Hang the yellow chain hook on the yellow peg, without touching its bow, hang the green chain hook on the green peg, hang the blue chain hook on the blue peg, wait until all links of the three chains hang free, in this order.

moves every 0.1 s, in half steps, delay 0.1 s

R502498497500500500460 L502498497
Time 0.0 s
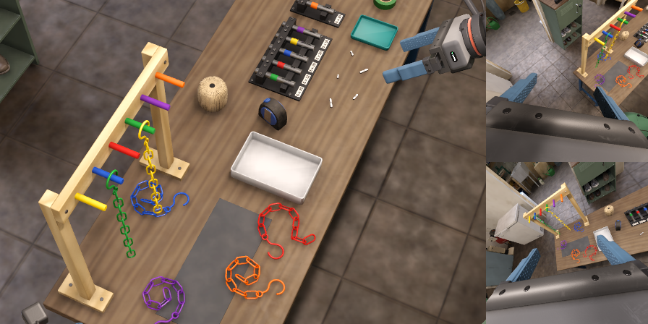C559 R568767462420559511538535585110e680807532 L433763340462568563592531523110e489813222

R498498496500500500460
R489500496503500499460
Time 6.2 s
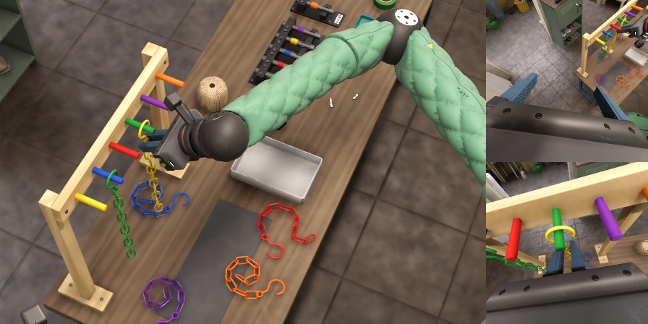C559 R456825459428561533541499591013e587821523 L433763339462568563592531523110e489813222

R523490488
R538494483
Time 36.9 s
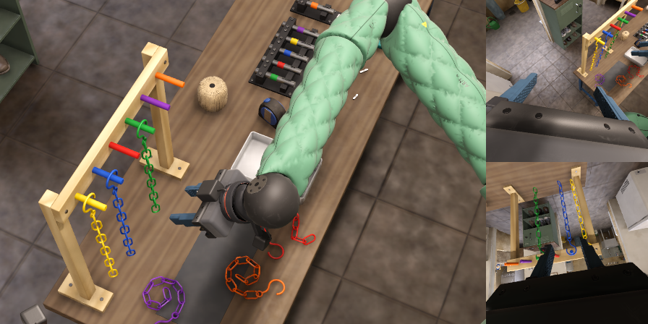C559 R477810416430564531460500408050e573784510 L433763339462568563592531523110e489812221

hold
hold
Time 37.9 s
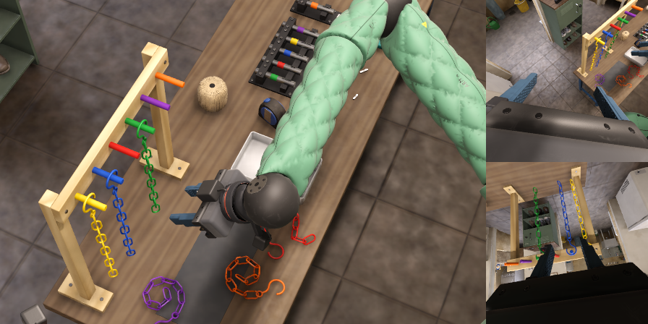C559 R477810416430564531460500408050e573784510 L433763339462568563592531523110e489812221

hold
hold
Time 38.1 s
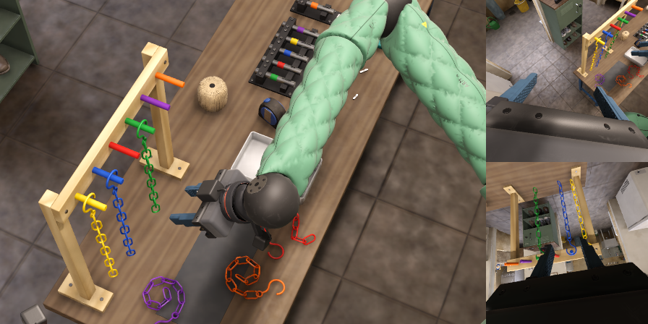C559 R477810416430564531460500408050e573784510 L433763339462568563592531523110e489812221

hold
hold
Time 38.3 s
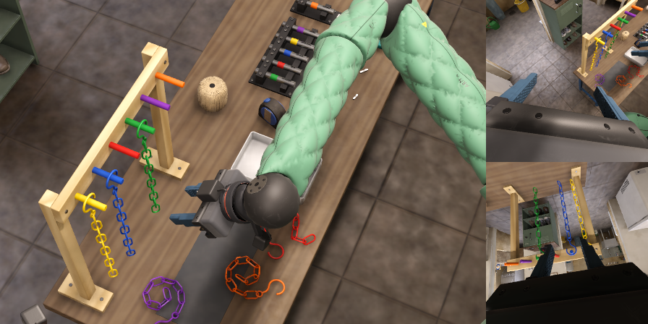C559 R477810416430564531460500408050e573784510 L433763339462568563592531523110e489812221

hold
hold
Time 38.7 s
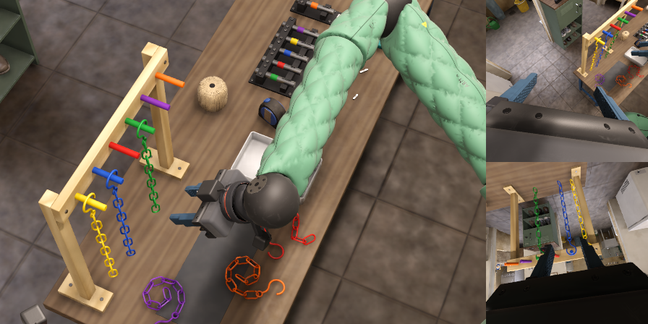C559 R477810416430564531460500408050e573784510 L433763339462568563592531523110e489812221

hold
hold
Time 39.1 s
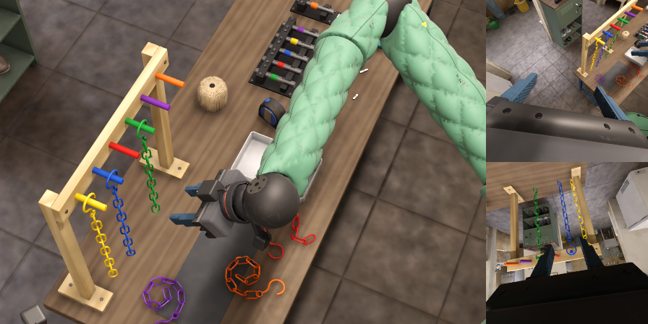C559 R477810416430564531460500408050e573784510 L433763339462568563592531523110e489812221

hold
hold
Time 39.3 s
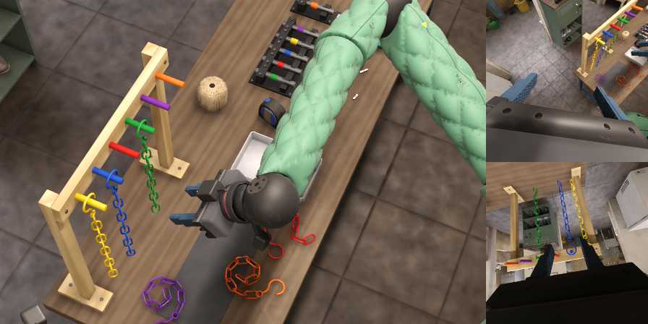C559 R477810416430564531460500408050e573784510 L433763339462568563592531523110e489812221

done
